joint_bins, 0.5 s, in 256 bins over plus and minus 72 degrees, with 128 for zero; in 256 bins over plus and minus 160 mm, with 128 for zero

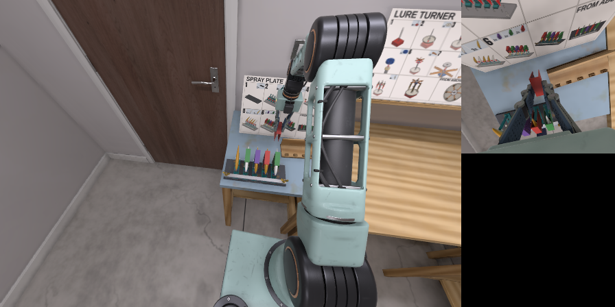R joints -9 46 -9 82 8 51 -5, 611 31 144, 1 0 -100, 4 -100 0, 20. Torso joints 434. Base. Camera -8 148 741, 57 11 -81, 19 -98 0

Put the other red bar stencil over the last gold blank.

112 107 128 151 125 126 142 0 128 128 128 128
